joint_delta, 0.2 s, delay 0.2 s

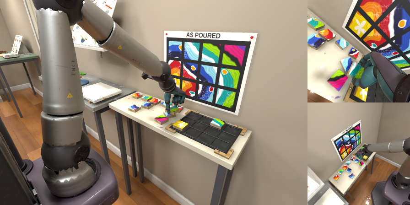R joints -18 14 -23 114 33 19 -36, 531 8 64, 0 0 -100, 100 9 0, 29, tips 15 16 124, 15 76 126, 6 44 63, -10 42 56, -22 42 51. Torso joints 565. Base. Camera -20 -402 437, 64 62 -45, 69 -73 -2

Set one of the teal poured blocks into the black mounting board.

R713514530479651580229485t501514498i501486498m500500500r500500500l500500500 B500500500
